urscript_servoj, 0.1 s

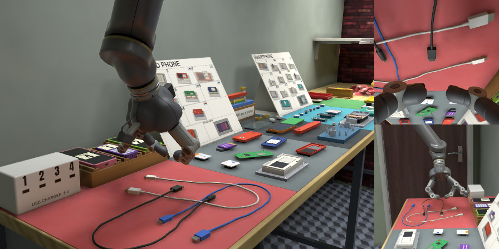R joints -48 61 -36 102 -6 38 12, 584 39 906, 7 -50 -86, 100 3 7, 23, tips 0 -24 158, 30 123 159, 0 22 160, -30 123 159. Torso joints 896. Camera 52 652 1161, 61 -76 -22, -78 -62 1
servoj([-0.8329, 1.0572, -0.6275, 1.7839, -0.1063, 0.6587, 0.2104])
rq_move(217)
set_thumb([0.000, -0.024, 0.158])
set_index([0.030, 0.123, 0.159])
set_middle([0.000, 0.022, 0.160])
set_ring([-0.030, 0.123, 0.159])
set_torso([0.896])

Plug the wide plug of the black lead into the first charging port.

servoj([-0.8264, 1.0842, -0.6146, 1.7687, -0.0950, 0.6408, 0.2244])
set_thumb([0.000, -0.024, 0.157])
set_index([0.030, 0.125, 0.157])
set_ring([-0.030, 0.125, 0.157])
